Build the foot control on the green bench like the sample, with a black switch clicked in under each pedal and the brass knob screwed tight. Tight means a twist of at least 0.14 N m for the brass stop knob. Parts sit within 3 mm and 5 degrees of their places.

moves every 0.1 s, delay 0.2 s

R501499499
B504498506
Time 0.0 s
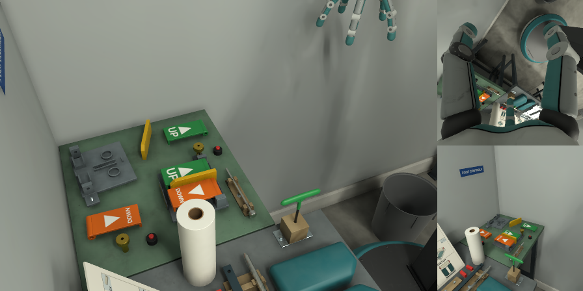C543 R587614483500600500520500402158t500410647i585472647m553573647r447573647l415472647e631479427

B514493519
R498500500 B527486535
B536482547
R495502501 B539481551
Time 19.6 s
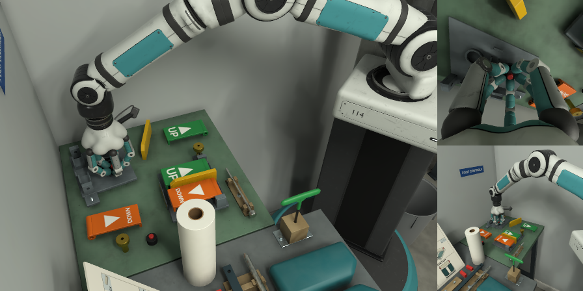C543 R433682424500600500495500400019t500481644i517494645m511514644r490514644l483495644e523571434

R501491500t500498501i500501500m500500501r500500501l500500501
R501491500t500506498i489504495m493491495r507491495l510503495
R501493501t500514492i479507487m487482486r513482486l521507487
Rt500516490i476508484m485480484r515480483l524508484
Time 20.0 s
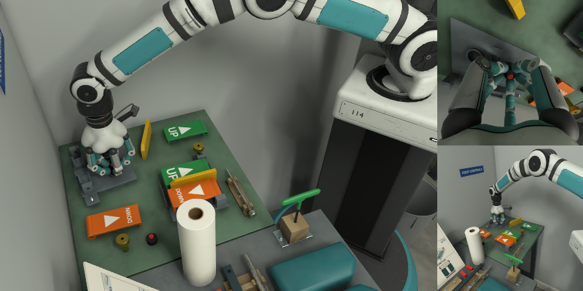C543 R434680424500600500495500400020t500481644i517494644m511514645r490514645l483494644e524570434

R501498500t500512493i481507488m488485488r512484488l519506488
Rt500514492i478508486m487483486r513482486l521507486
Rt500523484i468511473m480473473r520473473l532510473
Rt500525482i466512470m479472470r521471470l534511470
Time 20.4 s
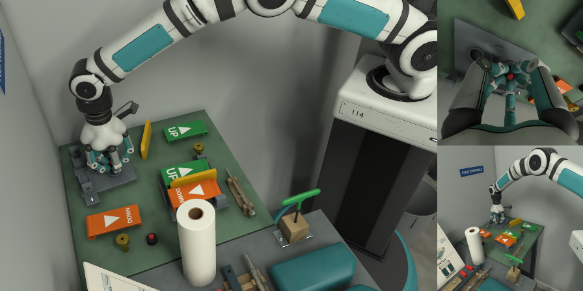C543 R434679424500600500495500400017t500483644i516494644m510513644r491513644l484495644e524570434

R501500501
R501502501
R502503500m479472471
R502503500
R501503500
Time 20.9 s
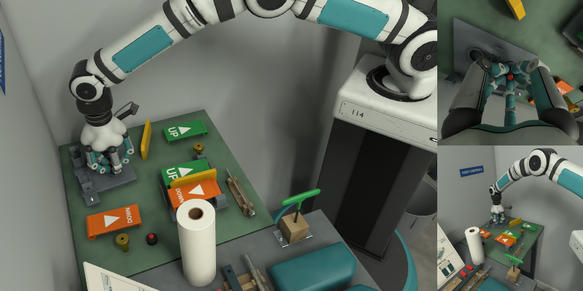C543 R434680425500600500495500400016t500483643i516495644m510513643r491513644l484495643e524570434

R501502500
R501501500
hold
hold
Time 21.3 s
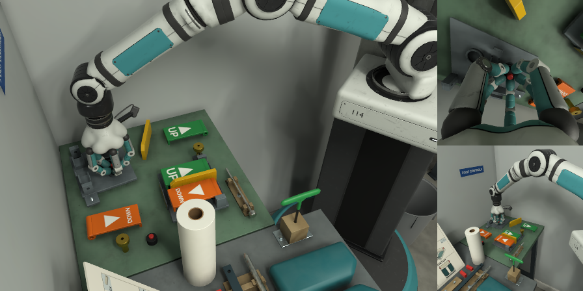C543 R434682424500600500495500400016t500483643i516495643m510513643r491513644l484495643e523571434

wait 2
R502501501
R501502501
R501504501
R502506501
R502507501
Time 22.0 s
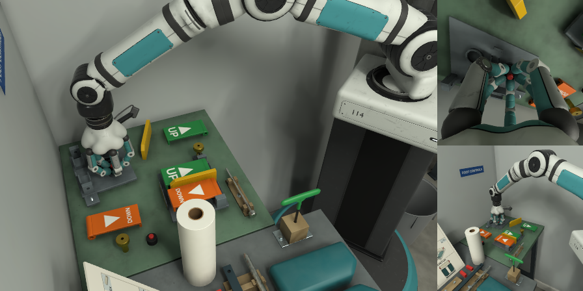C543 R433682424500600500495500400016t500483643i516495643m510513643r491513644l485495643e523572434

R502509501
R502511501
R502511501
hold
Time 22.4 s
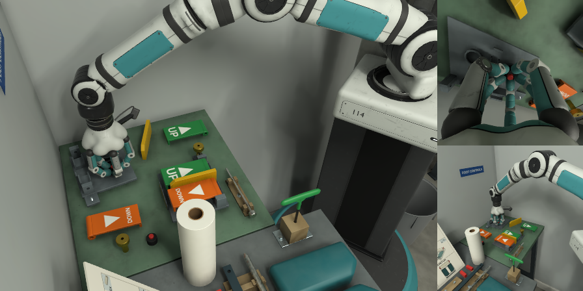C543 R433683424500600500495500400016t500483643i516495643m510513643r491513644l485495643e523572434

hold
R502512501
R502514501
R502514501
R502516501
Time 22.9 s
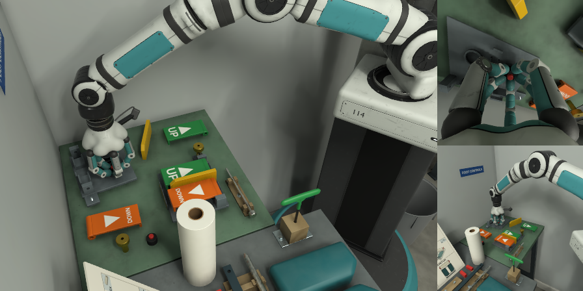C543 R433683424499600500495500400016t500483643i516495643m510513643r491513643l485495643e523573434

hold
hold
R502509501
R502505501
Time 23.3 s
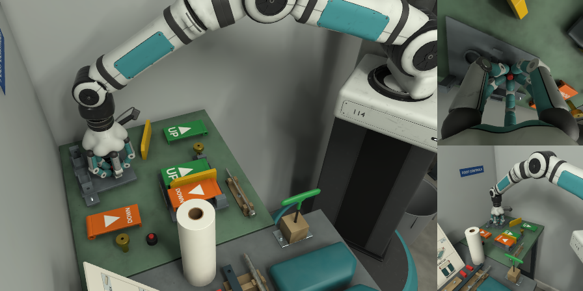C543 R433683424499600500495500400016t500483643i516495643m510512643r491513643l485495643e522573434

R502508501
R502512501
R502515501
R502516501
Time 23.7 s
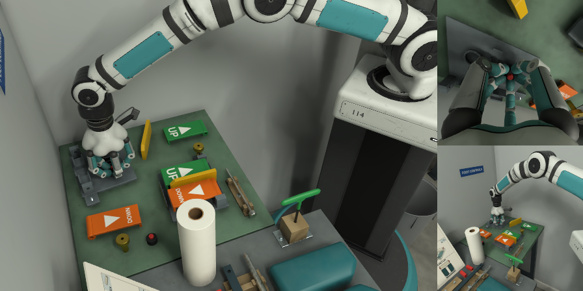C543 R433683424500600500495500400016t500483643i516495643m510512643r491513643l485495643e523573434

R502517501
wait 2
R502511501
R502505501
R502502501
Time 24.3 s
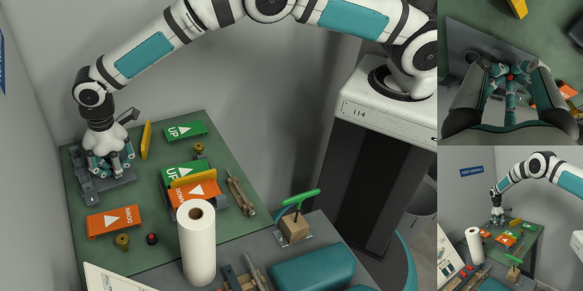C543 R433683424499600500495500400016t500483643i516495643m510512643r491513643l485495643e523573434

R502499501t500519488i473509480m483477480r517477479l527508480
Rt500507496i490503494m494491494r506491494l510503494
Rt500499500i499500500m500499500r500499500l501500500
R502499501i500500499m500500499r500500499l500500499
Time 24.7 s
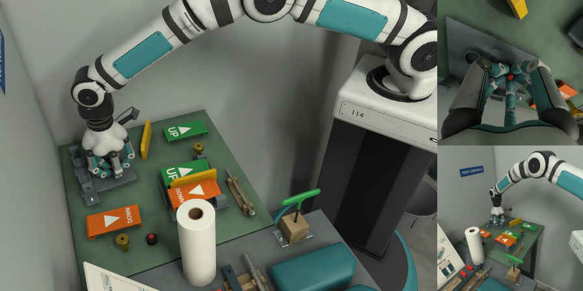C543 R433683424500600500495500400017t500483643i516494644m510513644r491513644l484495643e523572434

Ri500500499m500500499r500500499l500500499
Rt500500499i500500499m500500499r500500499l500500499
R501499500t500499500
R501495500t500499500
R501490500
R501486500
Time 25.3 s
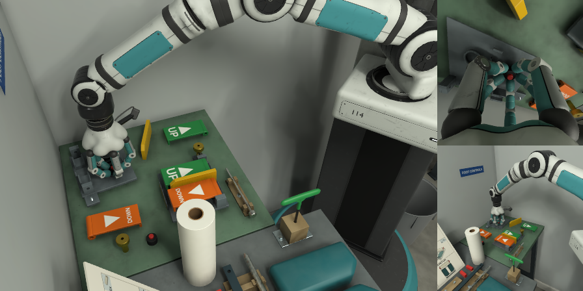C543 R434683424500600500495500400022t500480643i518494644m511515644r489515644l482495644e523572434

R502486500t500499501i502499501m502502501r498502501l498499501
R501491500t500497502i504499502m503504502r497504502l496498502
Rt500496502i505498502m503505502r496505502l495498502
R501499501t500496502i505499502m503504502r497504502l495498502
